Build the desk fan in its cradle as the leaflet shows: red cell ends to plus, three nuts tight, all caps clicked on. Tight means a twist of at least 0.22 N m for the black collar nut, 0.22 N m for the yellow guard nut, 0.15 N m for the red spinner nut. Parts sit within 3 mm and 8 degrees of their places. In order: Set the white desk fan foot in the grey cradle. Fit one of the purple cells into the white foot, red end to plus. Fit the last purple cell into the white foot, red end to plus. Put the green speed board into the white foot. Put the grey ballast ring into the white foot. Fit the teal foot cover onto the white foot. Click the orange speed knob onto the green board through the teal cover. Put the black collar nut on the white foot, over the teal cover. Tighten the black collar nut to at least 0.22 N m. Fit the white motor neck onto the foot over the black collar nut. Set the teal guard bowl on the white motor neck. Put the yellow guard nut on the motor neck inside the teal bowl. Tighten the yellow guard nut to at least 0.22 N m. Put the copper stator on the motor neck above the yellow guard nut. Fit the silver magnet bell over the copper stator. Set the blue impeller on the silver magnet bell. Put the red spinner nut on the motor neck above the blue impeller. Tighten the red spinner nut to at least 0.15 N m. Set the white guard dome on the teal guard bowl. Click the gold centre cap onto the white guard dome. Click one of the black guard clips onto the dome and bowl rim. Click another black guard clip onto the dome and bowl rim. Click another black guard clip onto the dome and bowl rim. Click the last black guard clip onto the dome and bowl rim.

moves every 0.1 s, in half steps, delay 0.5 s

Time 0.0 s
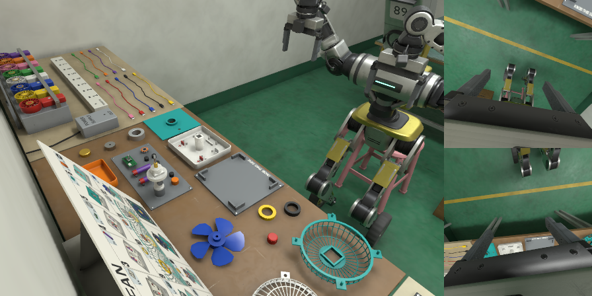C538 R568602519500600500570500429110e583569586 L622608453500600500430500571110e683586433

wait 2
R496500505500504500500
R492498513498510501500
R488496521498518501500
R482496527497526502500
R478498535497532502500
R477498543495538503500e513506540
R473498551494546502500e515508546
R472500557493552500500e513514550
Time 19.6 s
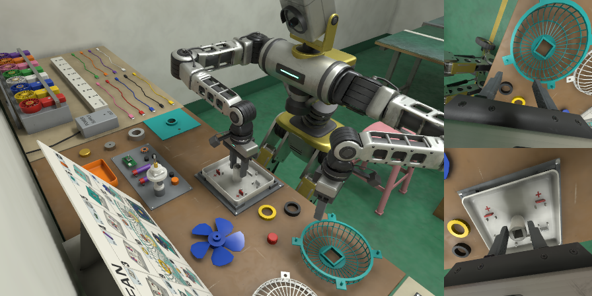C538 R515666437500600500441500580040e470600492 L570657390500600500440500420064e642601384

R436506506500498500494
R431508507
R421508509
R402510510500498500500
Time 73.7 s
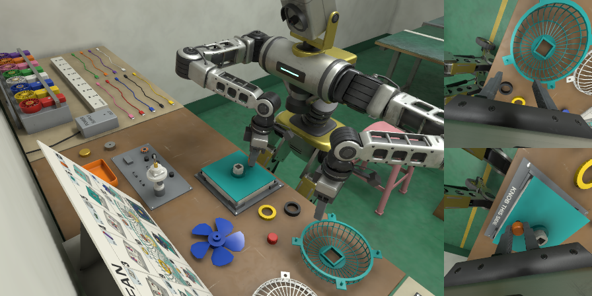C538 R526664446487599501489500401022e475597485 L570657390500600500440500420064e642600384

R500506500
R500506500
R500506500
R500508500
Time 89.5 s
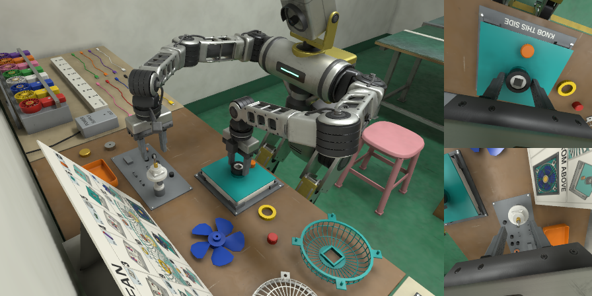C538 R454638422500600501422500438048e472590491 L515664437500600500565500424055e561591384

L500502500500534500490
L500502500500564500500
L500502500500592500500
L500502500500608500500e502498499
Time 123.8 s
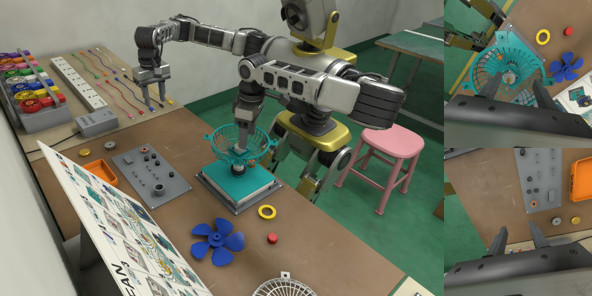C538 R445632483500600500422500438045e460592552 L520631431500600500462500408065e575572382

L528502453500392500500e550498494
L529506455500394500500e550502494
L528510456500398500500e544506496
L522530462499414498500e533512494
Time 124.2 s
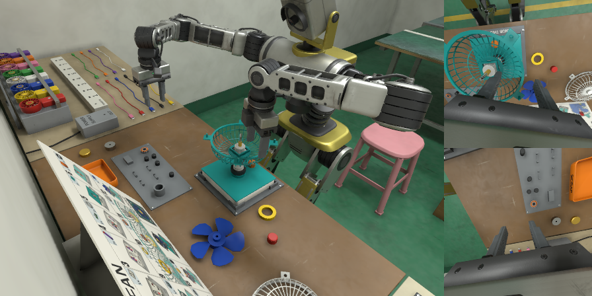C538 R445632483500600500422500438045e460592552 L525631421499600500533500406067e586571379

L516552471499436498500
L508586484499464498500
L504614495
L502626499
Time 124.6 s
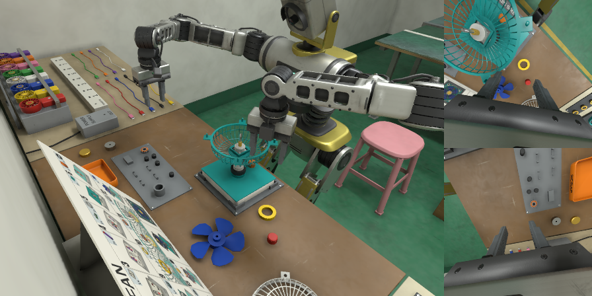C538 R445632483500600500422500438045e460591552 L531631411500600500590500457067e597570378

L500618500e470540489
L500592500
L500562500
L500532500e497524495
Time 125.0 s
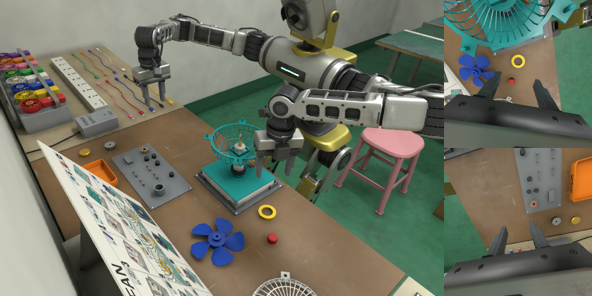C538 R445632483500600500422500438045e460591552 L536642404500600500599500514067e601575376

hold
hold
hold
L500508500500500500493
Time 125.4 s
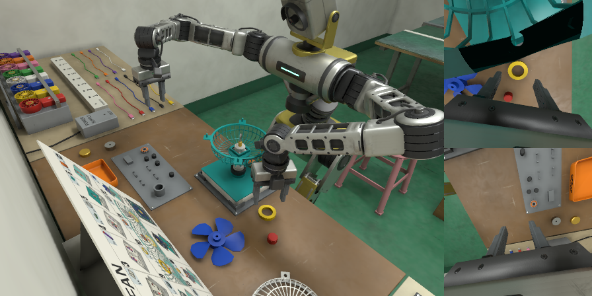C538 R445632483500600500422500438045e460591552 L536666404501600500599499514067e595583374

L500516500
L500522500
L498524501
L500526500
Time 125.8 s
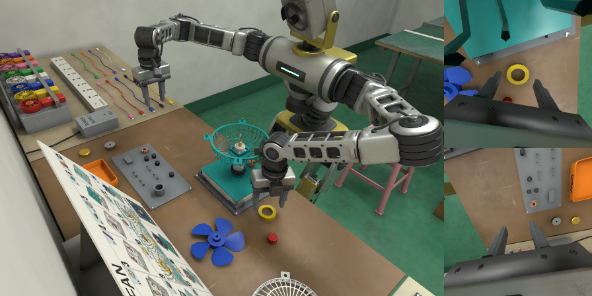C538 R445632483500600500422500438045e460591552 L536671404500600500599500514067e594586373

L500524500
L500514500e499516498
hold
hold
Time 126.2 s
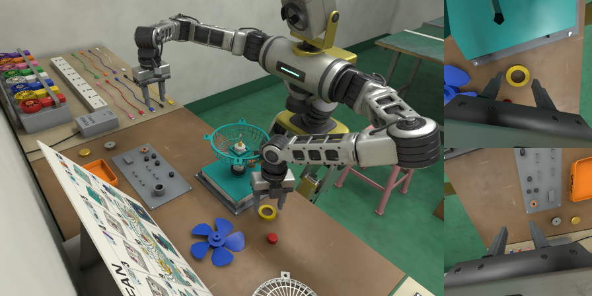C538 R445632483500600500422500438045e460591552 L536673404500600500599500514060e594588373

L500500500500500500460
L500500500500500500460
L500500500500500500460
L500500500500500500490
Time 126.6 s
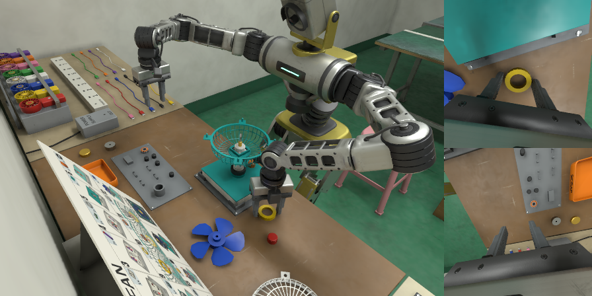C538 R445632483500600500422500438045e460591552 L536678404500600500599500514060e592591373

L500500500500500500490
L500500500500500500490
hold
hold
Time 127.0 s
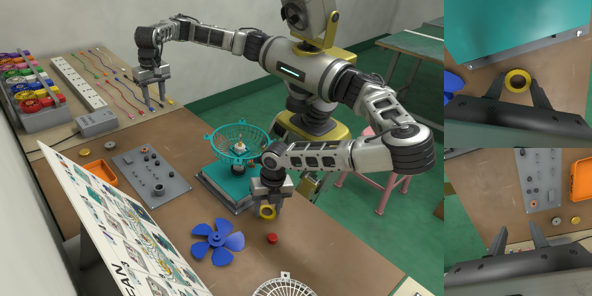C538 R445632483500600500422500438045e460591552 L536678404500600500599500515051e593591373

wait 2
L500476500
L500448500
L500412500
L500386500
L498372501e531446510
L500370503e525444514
L496372508e513448515
L490374514e500448517
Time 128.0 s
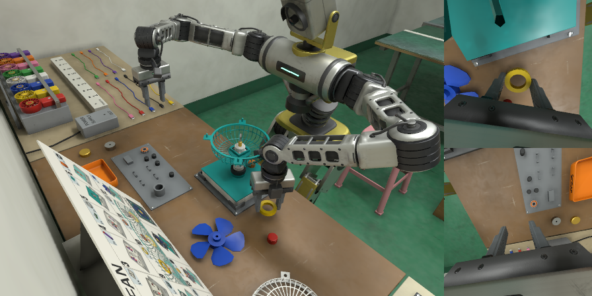C538 R445632483500600500422500438045e460591552 L536673404500600500599500514051e594589373

L482376527500502500500e483446522
L474382543e468442528
L462400564500502500500e445440534
L449422580502504499500e428442541
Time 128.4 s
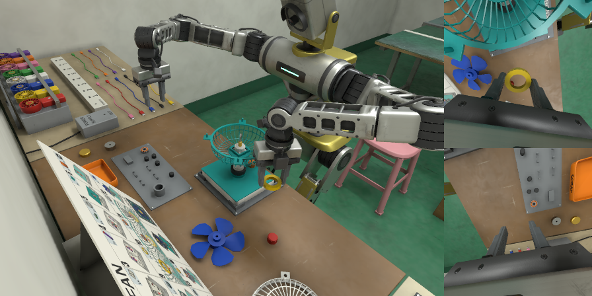C538 R445632483500600500422500438045e460592552 L536644404500600500599500515051e601579375

L445450585502504499500
L448472583501504502500
L454492577
L457512567501502502500
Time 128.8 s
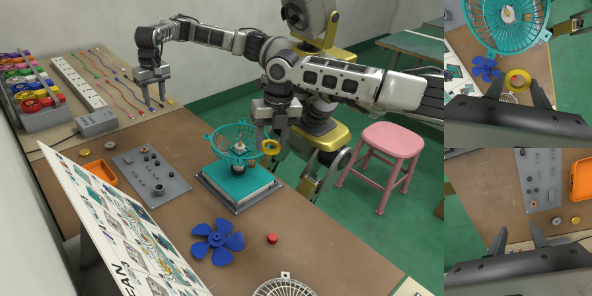C538 R445632483500600500422500438045e460592552 L532618411500600500599500514051e598567379

L471546545500502500500
L485576523
L495602506
L500612500
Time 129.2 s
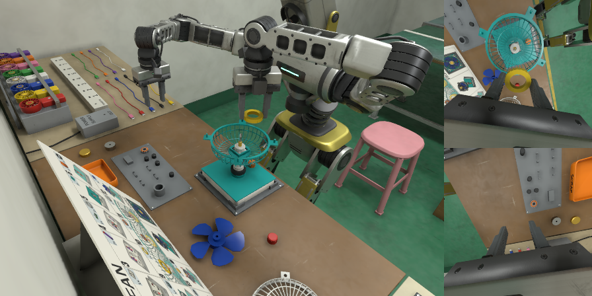C538 R445632483500600500422500438045e460592552 L522609427500600500599500511051e583557388

L502594499
L500564500
L500532500
hold
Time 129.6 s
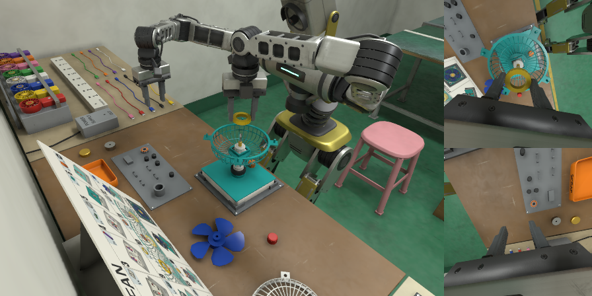C538 R445632483500600500422500438045e460591552 L515618437500600500600500510051e572557392

hold
L500500500
hold
L500504500
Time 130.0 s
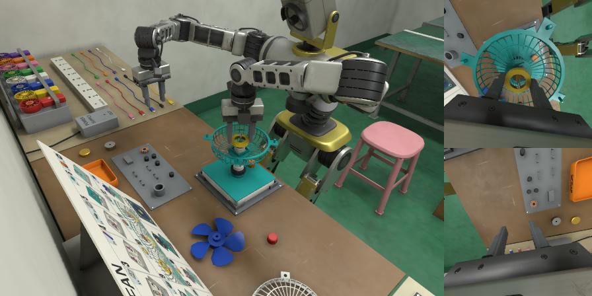C538 R445632483500600500422500438045e460591552 L515638437500600500600500510051e567564390

L503508500
L503510500
L500508500
L500506500
L500504500
L500504500
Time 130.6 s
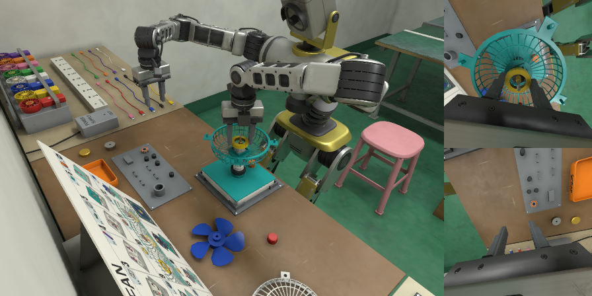C538 R445632483500600500422500438045e460592552 L515638437500600500600500510051e566565390

L500504500
L500504500
hold
hold
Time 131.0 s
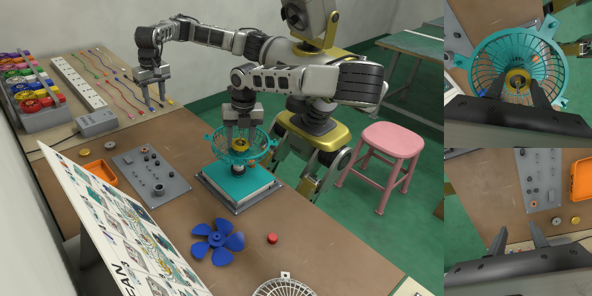C538 R445632483500600500422500438045e460592552 L516640437500600500600500510051e566566390

L500502500500532500500e500502500
L500502500500566500500
L500502500500590500500
L500502500500604500500
L500502500500610500500
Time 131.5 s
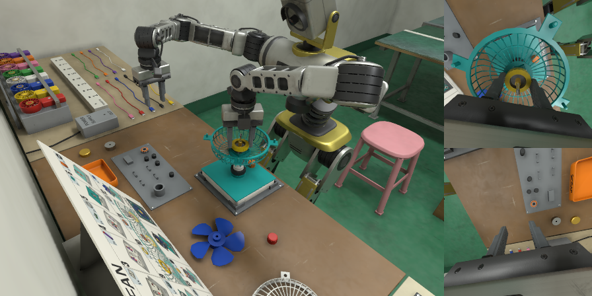C538 R445632483500600500422500438045e460591552 L516641437500600500600500510051e566566390

L500502500501610502500
L500502500500610500500e499518491
L500502500500612500500
L500502500500612500500
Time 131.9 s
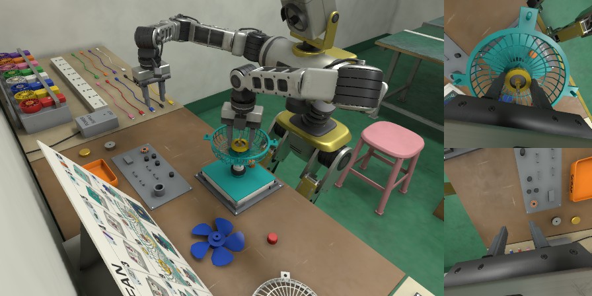C538 R445632483500600500422500438045e460592552 L516641437500600500595500470051e566568389

L500502500500610500500
L498502501500610500500
L498502501500610500500e497516495
L500502500500610500500
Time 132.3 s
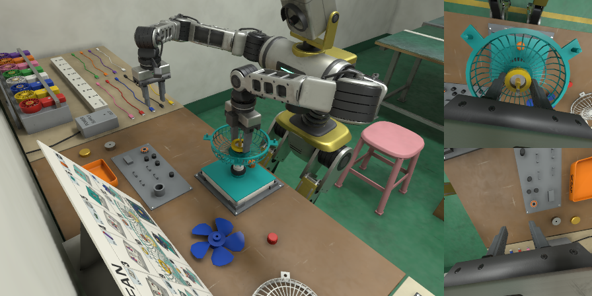C538 R445632483500600500422500438045e460592552 L516641437500600500545500410051e565573387

L500502500500612500500
L501502502500612500500
L501502502500610500500
L501502502500610500500e497512500
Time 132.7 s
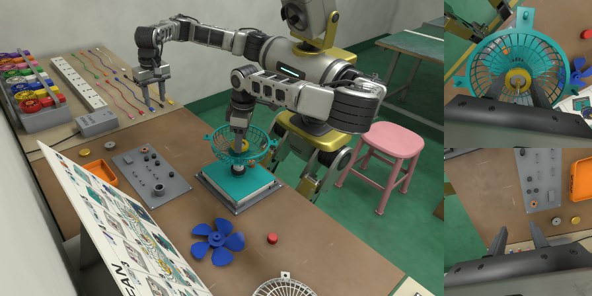C538 R445632483500600500422500438045e460592552 L516641437500600500475500403051e564578385

L501502502500610500500
L501502502499612498500
L501502502499612498500
L501502502500610500500
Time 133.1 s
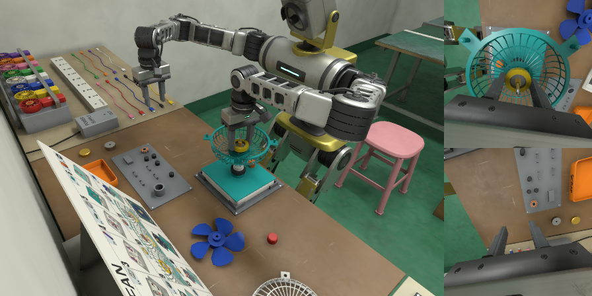C538 R445632483500600500422500438045e460591552 L516641437500600500412500452051e564582384

L501502502500610500500e499510498
L501502502499612498500
L501502502499610498500
L501502502499604498500
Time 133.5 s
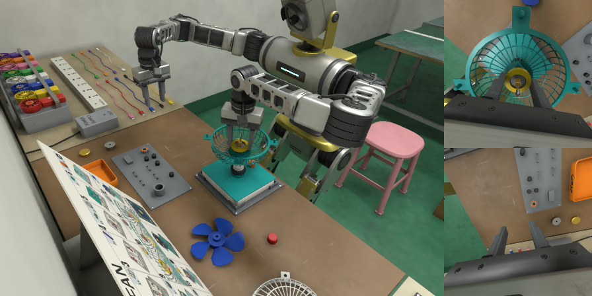C538 R445632483500600500422500438045e460592552 L515641437500600500408500539051e563585383

L501502502499592498500
L503500500499556498500
L502500499500522500500
hold
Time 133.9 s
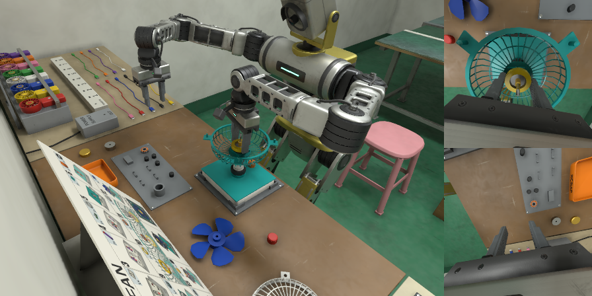C538 R445632483500600500422500438045e460591552 L515642437499600500465500594051e563588383

hold
L500500500499498498514
L500500500500494500509
L500500500500468500500e501488502
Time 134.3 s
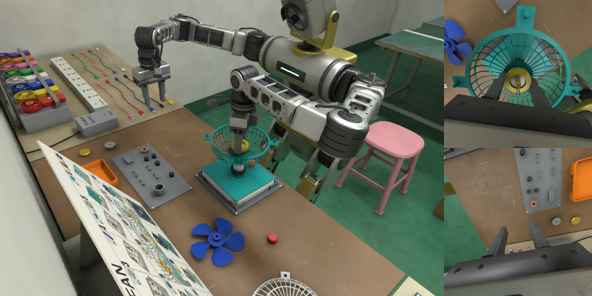C538 R445632483500600500422500438045e460591552 L515642437500600500526500596051e563590383

L500500500500438500500
L500500500500412500500
L500500500500396500500
L500500500500388500500
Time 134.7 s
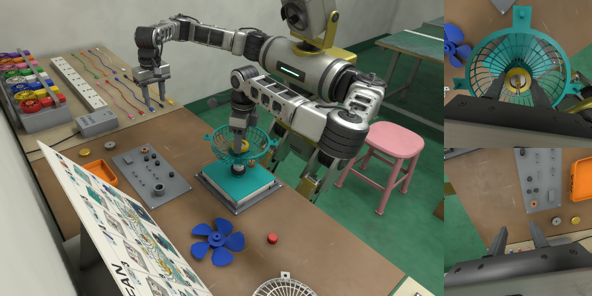C538 R445632483500600500422500438045e460591552 L515642437500600500528500596064e563590383

L500500500500388500500
L500500500500388500500e502482503
L500500500500388500500
L500500500500388500500
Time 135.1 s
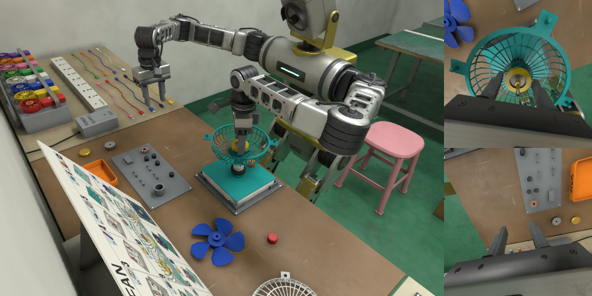C538 R445632483500600500422500438045e460591552 L516642437500600500498500600060e563588383

L500500500500388500500
L500500500500388500500e502482503
L500500500500388500500
L500500500500388500500
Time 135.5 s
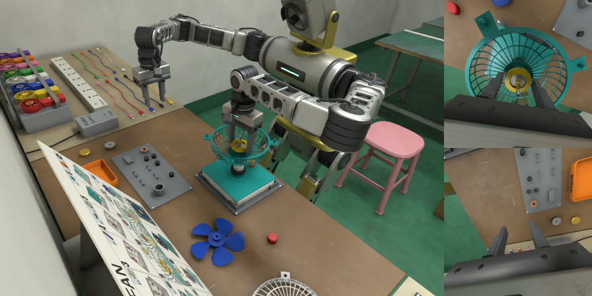C538 R445632483500600500422500438045e460592552 L516642437500600500420500559060e563586383

L500500500500388500500
L500500500500390500500e503478505
L500500500500390500500
L500498500500388500500
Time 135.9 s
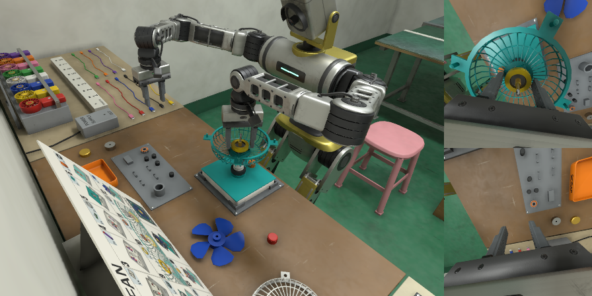C538 R445632483500600500422500438045e460591552 L516642437500600500402500481060e564583384

L500500500500388500500
L500500500500388500500
L500500500500388500500e503474510
L500500500500388500500
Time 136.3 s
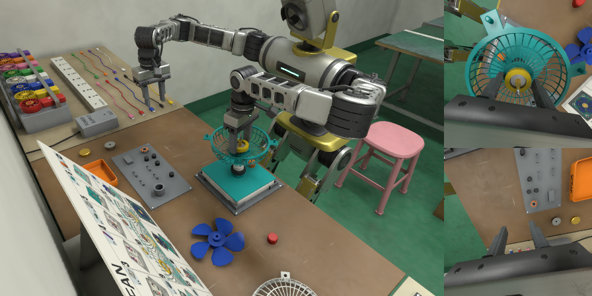C538 R445632483500600500422500438045e460591552 L516642437500600500438500421060e564579385

L500500500500390500500
L500500500500396500500
L500498500500408500460
L500500500500442500460
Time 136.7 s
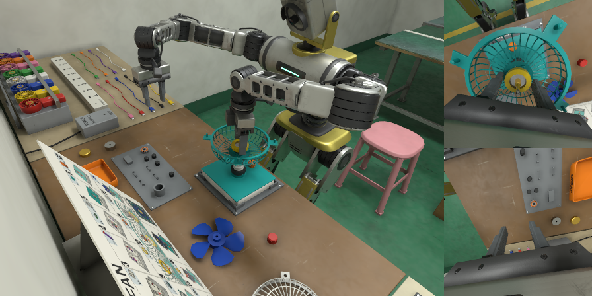C538 R445632483500600500422500438045e460591552 L516642437500600501515500401060e565575386

L500500500500478500460
L500500500500498500490
L500500500500506500490
L500500500500532500490
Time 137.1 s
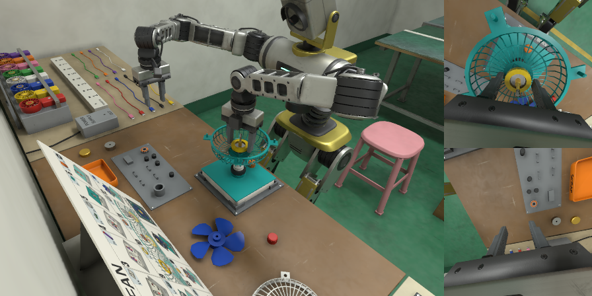C538 R445632483500600500422500438045e460591552 L515642437500600500587501451060e566570387

L500500500500564500500
L500500500500592500500
L500500500500606500500e497516495
L500500500500612500500
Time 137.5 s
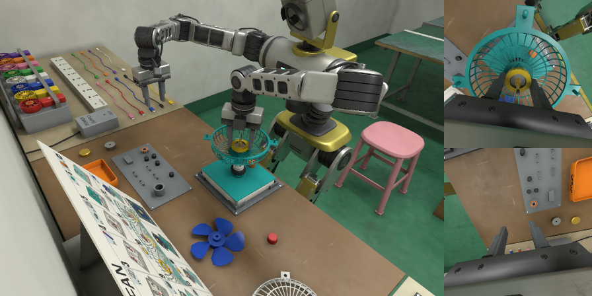C538 R445632483500600500422500438045e460591552 L516642437500600500597500475051e566569388

L500500500500614500500
L500500500500614500500
L500500500500614500500
L500500500500614500500
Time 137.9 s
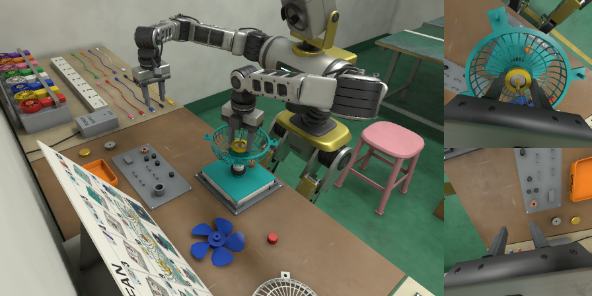C538 R445632483500600500422500438045e460591552 L516642437500600500584500445051e565572387

L500500500500614500500e498514497
L500500500500614500500
L500500500500616500500
L500500500500616500500
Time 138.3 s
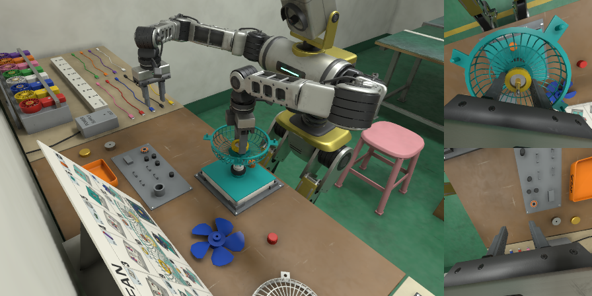C538 R445632483500600500422500438045e460591552 L516642437500600500507500400051e565576385

L500500500500614500500e498514497
L500500500500614500500
L500500500500614500500
L500500500500614500500
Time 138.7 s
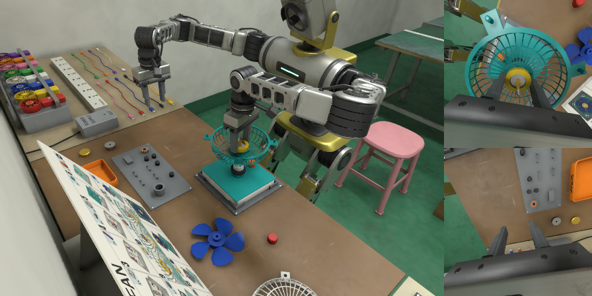C538 R445632483500600500422500438045e460592552 L516642437500600500431500428051e564580384

L500500500500614500500e499510498
L500500500500614500500
L500502500500614500500
L500502500500614500500
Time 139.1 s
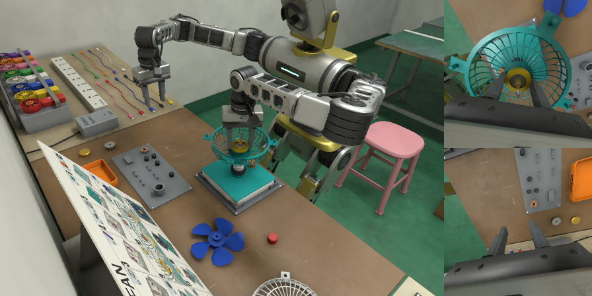C538 R445632483500600500422500438045e460591552 L516642437500600500400500504051e563584384

L500500500500614500500e500510497
L500502500500608500500
L500502500500594500500
L500500500500558500500
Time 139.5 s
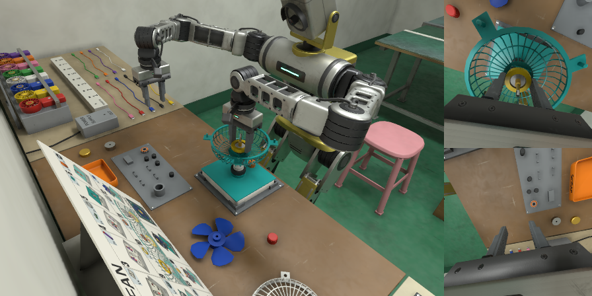C538 R445632483500600500422500438045e460592552 L516642437500600500436500577051e563587383

L500500500500522500500
hold
hold
L500500500500500500514
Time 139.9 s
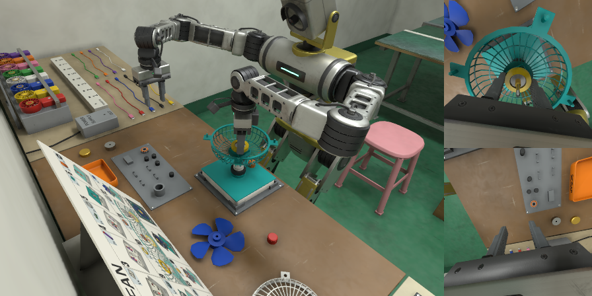C538 R445632483500600500422500438045e460591552 L516642437500600500512500599051e563590383

L500500500500494500509
L500500500500468500500
L500500500500436500500
L500500500500410500500e503484500
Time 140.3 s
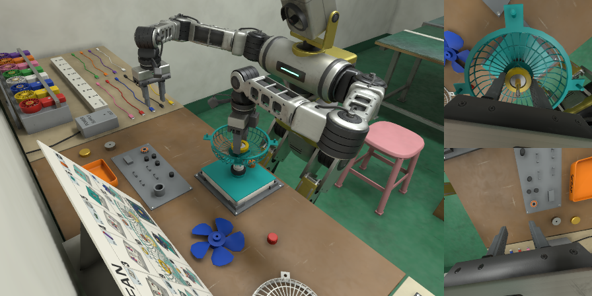C538 R445632483500600500422500438045e460591552 L516642437500600500537500593051e563591383

L500500500500394500500
L500500500500388500500
L500500500500386500500
L500500500500386500500
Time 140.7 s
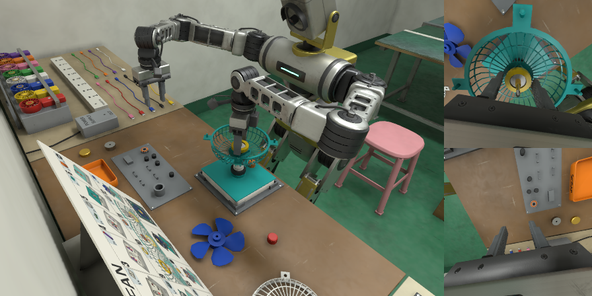C538 R445632483500600500422500438045e460591552 L516642437500600500522500597060e563590383

L500500500500386500500e502482503
L500500500500386500500
L500500500500386500500
L500500500500386500500
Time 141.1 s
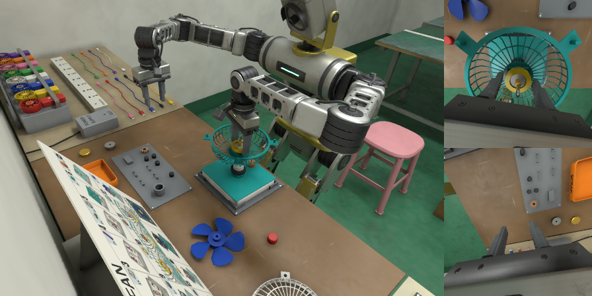C538 R445632483500600500422500438045e460591552 L516642437500600499448501586060e563588383

L500500500500386500500
L500500500500386500500e504480502
L500500500500386500500
L500500500500386500500
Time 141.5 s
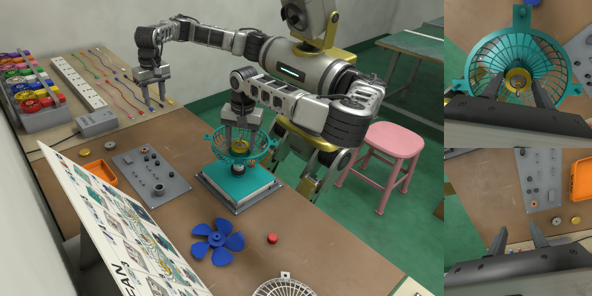C538 R445632483500600500422500438045e460592552 L516642437501600499402501519060e563585384

L500500500500386500500
L500500500500386500500e505476507
L500498500498386501500
L500498500498386501500
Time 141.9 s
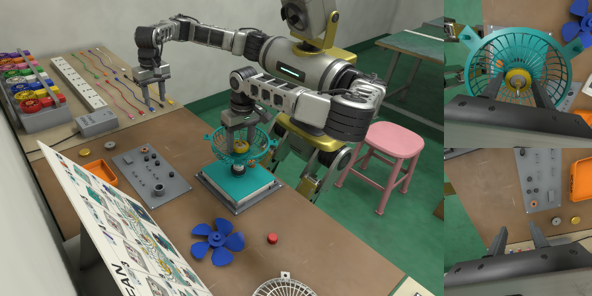C538 R445632483500600500422500438045e460591552 L516642437501600500420501439060e564582384

L500500500500386500500
L500500500500386500500
L500500500500388500500
L501500502500394500500
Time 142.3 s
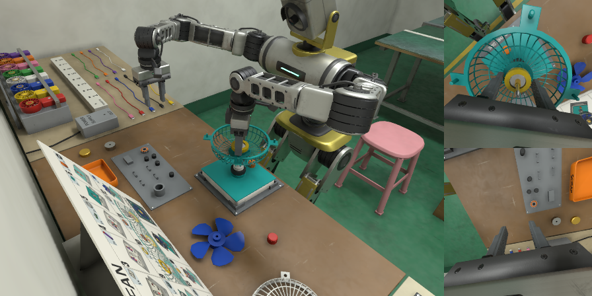C538 R445632483500600500422500438045e460591552 L516642437501600501492501400060e564578385

L500500500500406500460e503476510
L500500500500442500460
L500500500500478500460
L500500500500496500490
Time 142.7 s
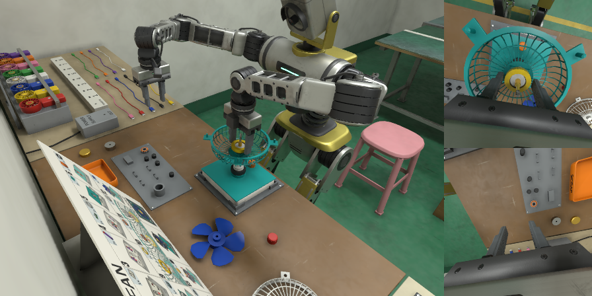C538 R445632483500600500422500438045e460591552 L515642437500600500568500427060e565574386

L500500500500506500490
L500500500500534500490
L500500500500564500500
L500500500500590500500
